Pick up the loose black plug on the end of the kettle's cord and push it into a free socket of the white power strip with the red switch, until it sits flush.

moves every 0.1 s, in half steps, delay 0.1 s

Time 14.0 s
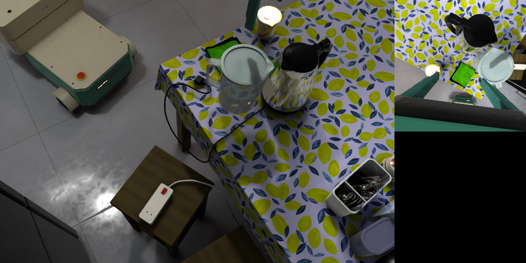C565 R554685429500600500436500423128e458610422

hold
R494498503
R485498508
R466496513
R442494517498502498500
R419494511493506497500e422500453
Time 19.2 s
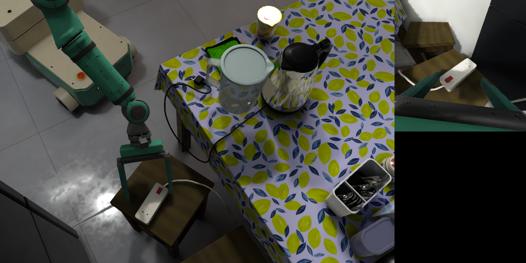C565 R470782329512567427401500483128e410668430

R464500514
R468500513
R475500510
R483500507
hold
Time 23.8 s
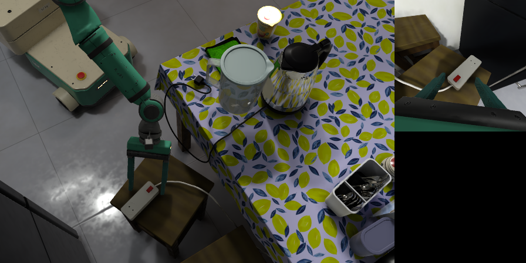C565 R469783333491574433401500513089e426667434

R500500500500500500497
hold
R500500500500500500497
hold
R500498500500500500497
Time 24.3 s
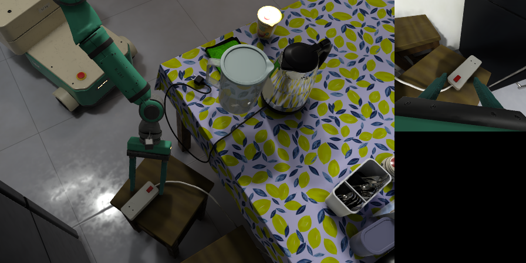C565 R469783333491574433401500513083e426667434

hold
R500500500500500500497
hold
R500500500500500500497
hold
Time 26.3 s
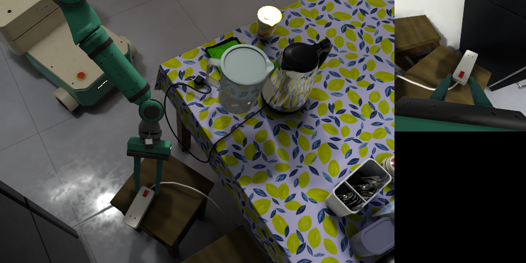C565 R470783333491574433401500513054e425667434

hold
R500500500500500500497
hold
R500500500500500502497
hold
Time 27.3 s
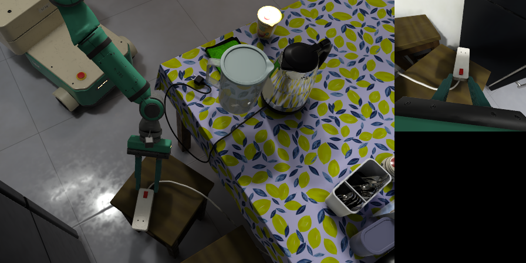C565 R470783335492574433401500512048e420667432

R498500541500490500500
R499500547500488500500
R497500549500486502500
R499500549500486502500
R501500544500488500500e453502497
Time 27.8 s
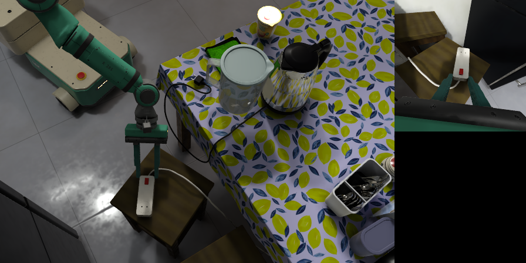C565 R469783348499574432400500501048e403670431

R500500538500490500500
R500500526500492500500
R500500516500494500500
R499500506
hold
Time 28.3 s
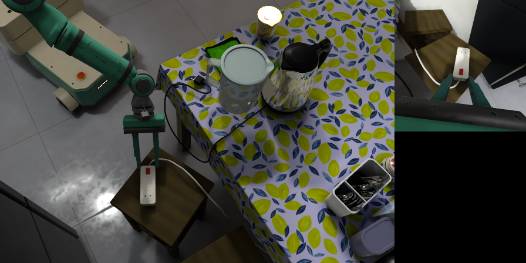C565 R469783354504574432400500495048e396670431

hold
R500500500500500502514
hold
hold
R500498500
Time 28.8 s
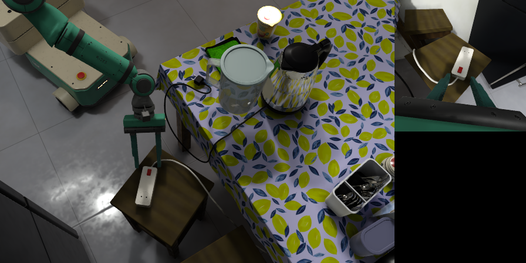C565 R469783354503574433400500495062e397670431

hold
hold
hold
hold
hold
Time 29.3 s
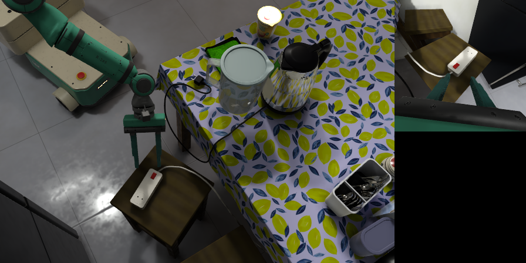C565 R469783354503574433400500495062e397670431

hold
hold
hold
hold
hold
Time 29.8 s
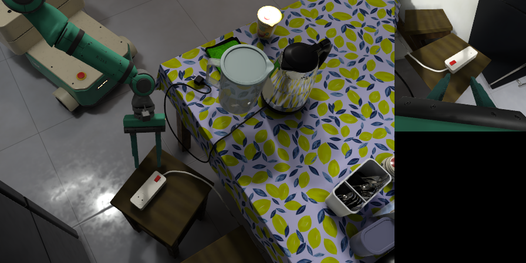C565 R469783354503574433400500495062e397670431

hold
hold
hold
R500490500500500500540
R502478498500498498540
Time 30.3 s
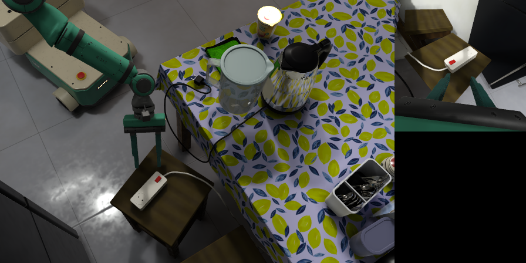C565 R469782354503574433400500495064e396670430

R508460487499494496540
R514448476499488494533e467468473
R524448458498478490500
R532456444498470488500
R539470435500466486500
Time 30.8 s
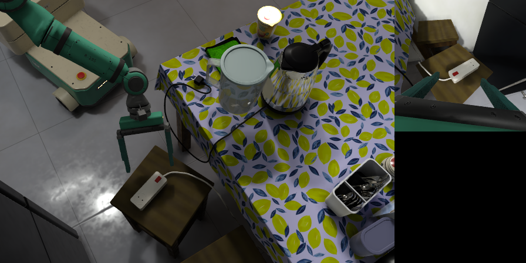C565 R474770346519572433402506479128e389662424

R540482431500466484500e511472478
R542496433498466484500e534482485
R541508437498470486500
R533520450498478490500
R523528466
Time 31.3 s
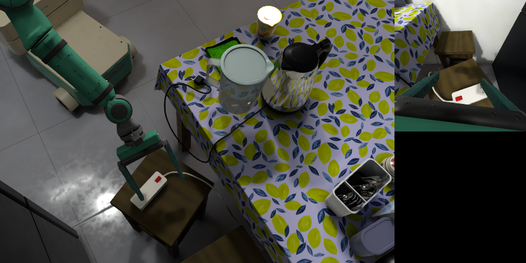C565 R485770328545567441413517453128e400659422

R514532484500498498500
R505530493
R500526498500500500500
R500518500
R498510500
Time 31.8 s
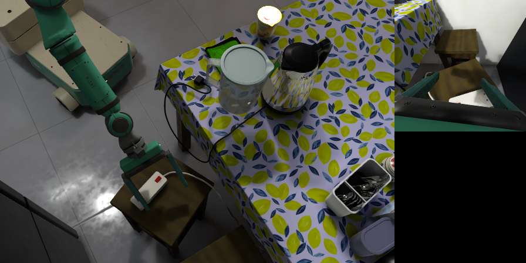C565 R486777326547567442414518452128e415664428

hold
hold
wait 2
R499500504
R497500507500498502500
R494502511502494502500
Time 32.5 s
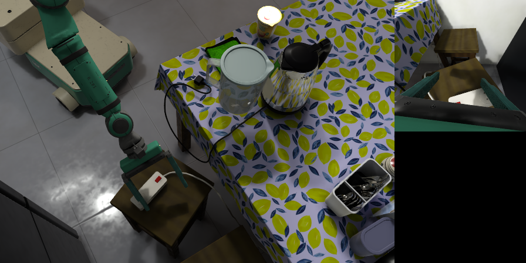C565 R486777327546567442414518452128e413665428

R488504516502490502500
R484506525502486502500
R482508529505482503500
R479510532507478503500
R475512534507474505500
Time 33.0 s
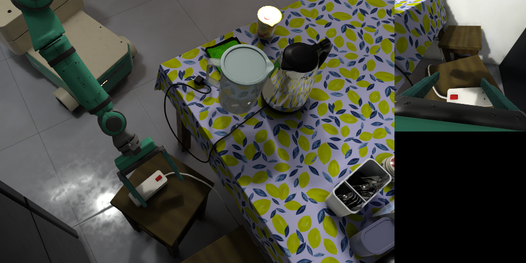C565 R482778332551569449420516442128e403661423

R469518537503470508500
R465522538500466510500
R463524538498464512500
R463526536496464513500
R470526531497472509500
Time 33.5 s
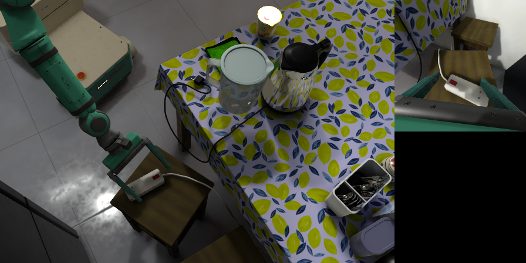C565 R474780340556574462440505420128e394657420

R475522524501480504500
R483520521504488501500
R488518516506494501500
hold
hold
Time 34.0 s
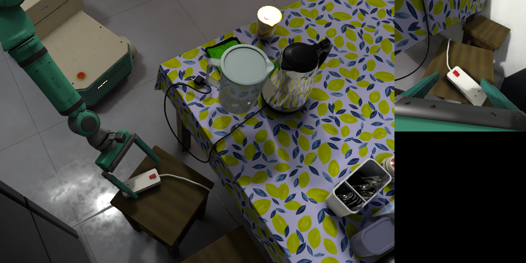C565 R469782343557575466453496412128e391657420

hold
R500506502
R501500496
R501498494
hold
hold
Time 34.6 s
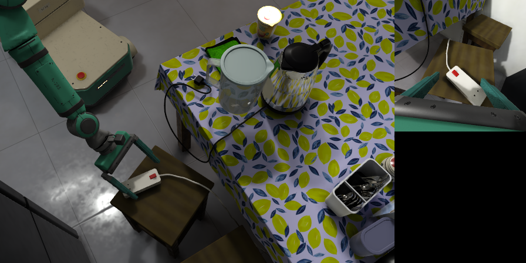C565 R469781342557575468453499412128e393656420

hold
R502500500500500500497
hold
R500500502500500500497
hold
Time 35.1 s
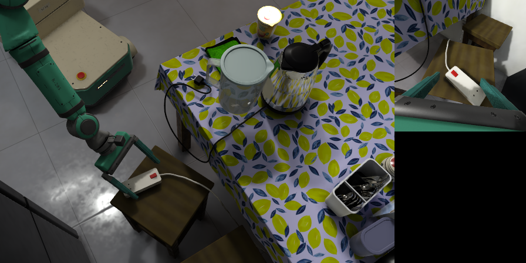C565 R469781342558576469452500412122e393656420

R500500500500500500497
hold
R500500500500500500497
hold
R500500500500500500497
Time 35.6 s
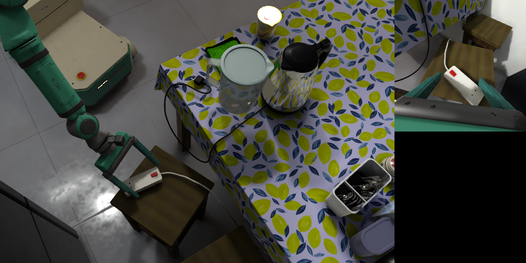C565 R469781342558576469453500412116e393656420

hold
R500500500500500500497
hold
R500500500500500500497
hold
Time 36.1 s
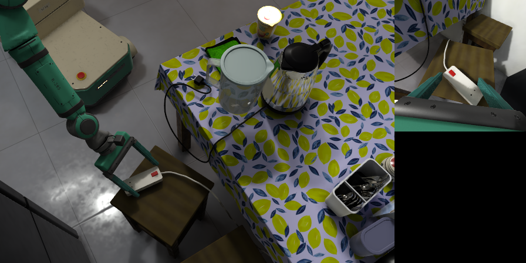C565 R469781342558575469453500412107e393656420

R500500500500500500497
hold
R500502500500500500497
hold
R500502502502500500497
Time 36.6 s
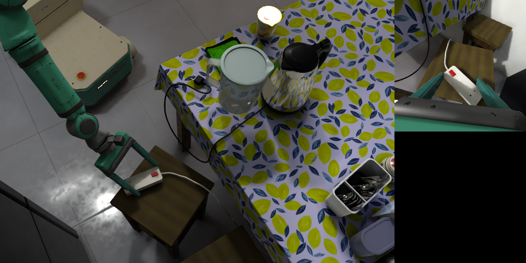C565 R469781342558575469453500412101e393656420

hold
R500502502500500500497
hold
R500504502500502500497
hold
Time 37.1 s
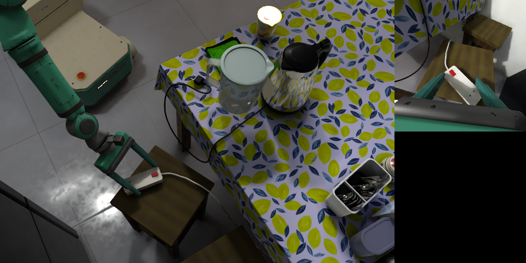C565 R469781342558575469453500412093e392656419

R500504502502500502497
hold
R500506502500500500497
R500506502500500500500
R500506502500500500497
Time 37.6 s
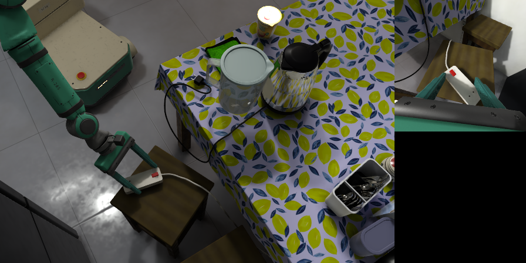C565 R469781342558575468452500412089e392656419

hold
R500506502502500502497
hold
R500506502500500502497
hold
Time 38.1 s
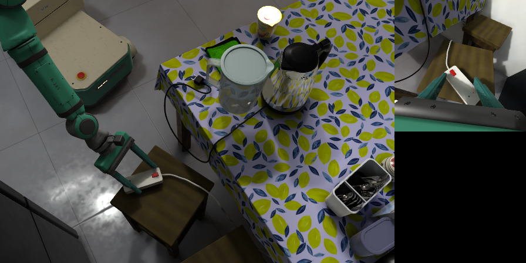C565 R469781342558575469453500412085e392656419

R498508502500500500497
hold
hold
R500508502500502502497
hold
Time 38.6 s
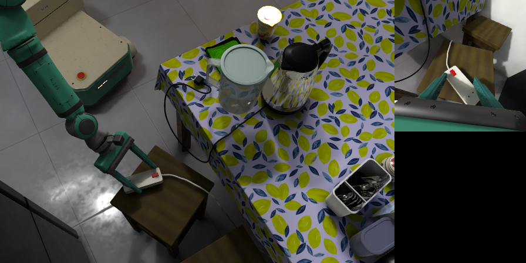C565 R469780342559575469453500412082e392656419

R500508502502500502497
hold
R500508502500500502497
hold
hold
R500508502500500502497
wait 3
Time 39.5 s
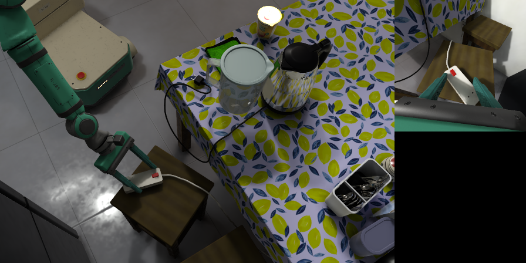C565 R469780342558575469453500412080e392656419

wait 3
R499510496500502500500
R500512490498504498500
R500514488500508498500
R500518488500508500497
R499518494500506502500
hold
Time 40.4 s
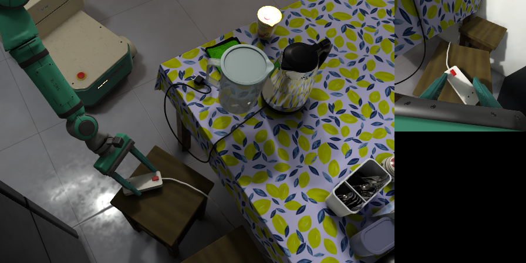C565 R469780339558573465449500414079e393658421

hold
hold
hold
hold
hold
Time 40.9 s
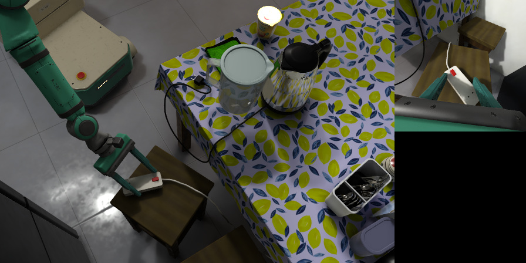C565 R469780339558573465449500414079e393658421

hold
hold
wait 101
R498512502
R498506502
R500506500502504502500
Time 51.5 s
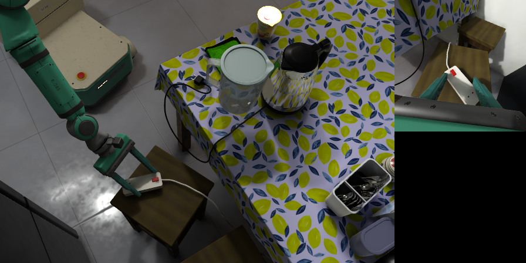C565 R469780339558573465448500414079e393658421

R504506499500510502500
R510506500500518502500
R512506500502526502500
R514506498500530500500
R516506498500532500500
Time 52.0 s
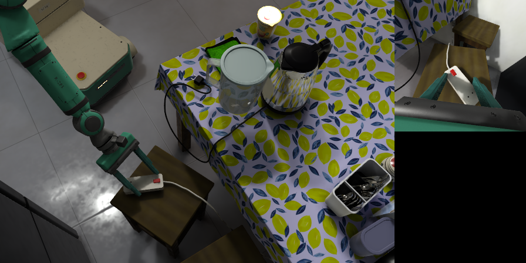C565 R471780338552574457436500423078e392657420

R514506500502534500500
R514506500502534500500
R512506500500534500500e531504503
R512506498500534500500e537504504
R512506498502534500500e538510508
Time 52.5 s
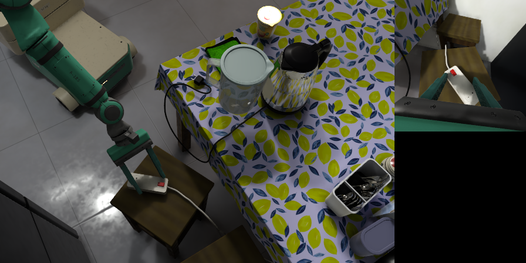C565 R474780337537573443416500446078e398658421

R510506500502534500500
R509506503502532500500
R506506501502528500500
R504506499502520500500
R502506502500514500500
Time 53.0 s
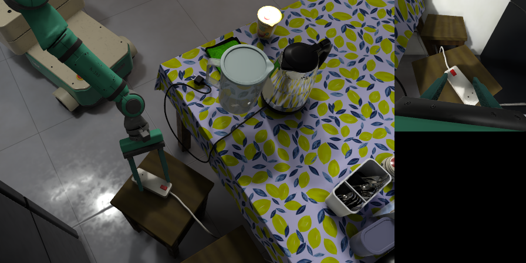C565 R476780337520574435404500471078e406660423

R500506502
hold
hold
R500498502502502500506
R500490502
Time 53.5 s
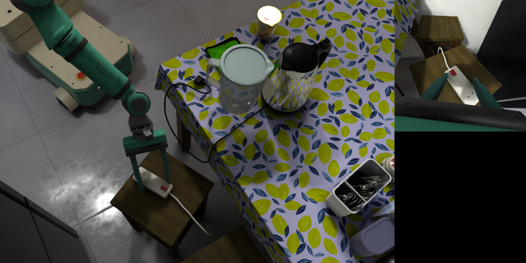C565 R476780337517574434403500475083e406661424

R500478502
R499472504e481476481
R499476506e481478483
R499482506
R499490504
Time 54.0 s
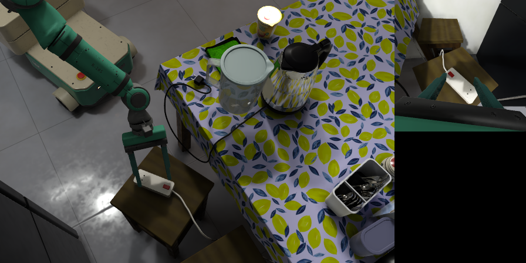C565 R476774339517574435403500476084e402657420

hold
hold
hold
R497492505500500500464
R493480509
R489462518502496502500
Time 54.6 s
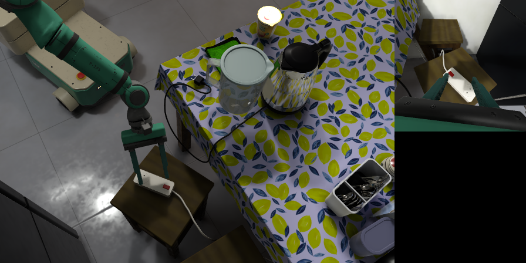C565 R475772340517574435403500476048e399655419

R484446529505492503500
R481430545509486507500e431432462
R481418560511480508500e433410458
R484412567514478510500e441400459
R489414575516478510500e454400465
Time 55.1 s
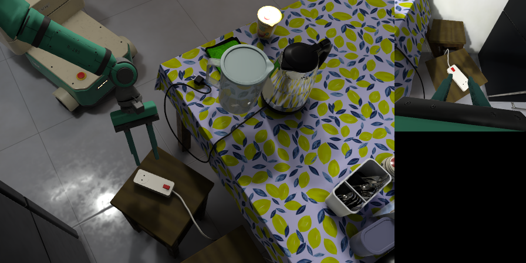C565 R471752353521579443408497462048e381637410

R496416580516478510500e469400468
R501420585516476510500e482402474
R512424589516476510500e499406478
R520428592516478512500e513412480
R529434597516478512500e528420484
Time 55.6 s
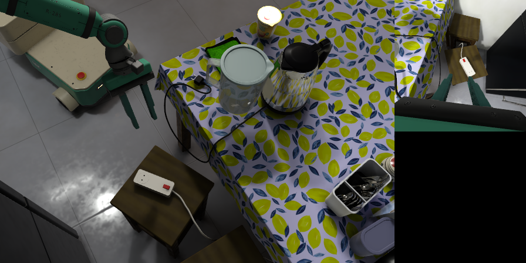C565 R472731376524588458418495443048e377612403

R537442597516476510500e538426486
R547452598516476510500e555438488
R560462598516476510500e569452491
R571478594514476510500e584468495
R578492587514478510500e595484500
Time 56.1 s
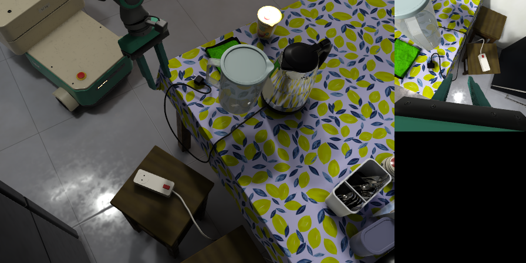C565 R486720401523594475433497426048e392598401

R586512572514480510500e600504505
R587530555513482508500e599522509
R576542531509488505500e581534512
R560542509e559538513
R538532500e536530509
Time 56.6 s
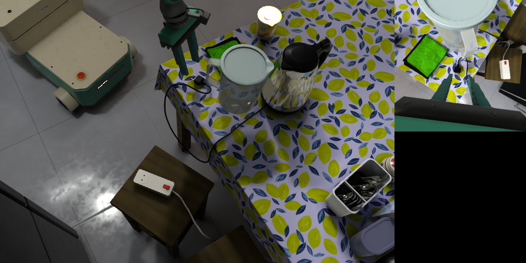C565 R507727413519597487443500418048e416604403

R522520497
R510510497
hold
hold
hold
R502504498500500500492
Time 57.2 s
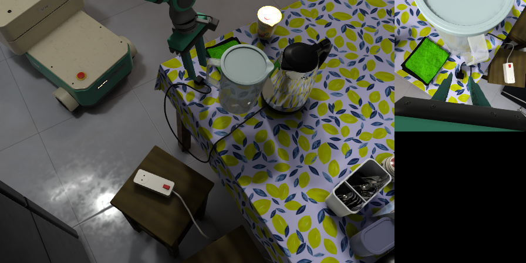C565 R510730413520597486443500418048e418606404

R504510497
R505522495
R507532495
R506538497
R504536497e509522507
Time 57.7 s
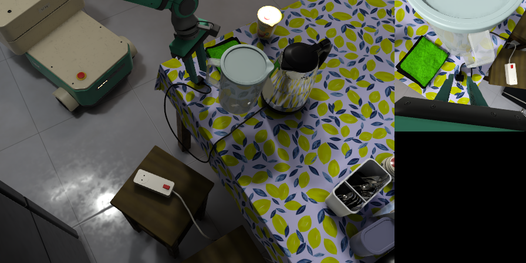C565 R511737412519597487443500418040e420612405

R502526500
R502514498
R500508498
hold
hold
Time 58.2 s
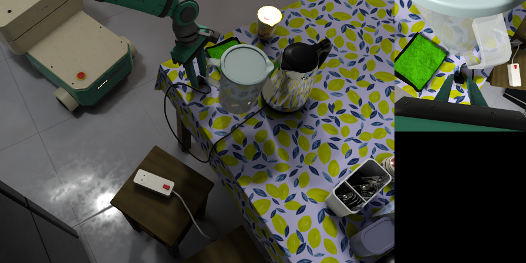C565 R512741411519597486443500418040e421614406

hold
R500500500500500500497
hold
R500500500500500500497
hold
R500500500500500500497
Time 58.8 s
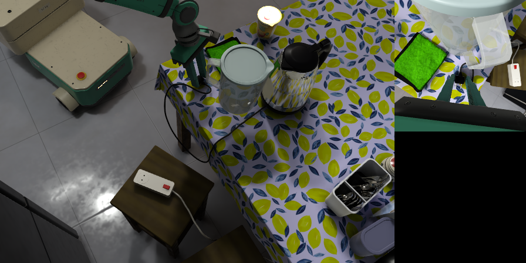C565 R512741411519597486443500418034e421614406

hold
R500498500500500500497
hold
R500500500
hold
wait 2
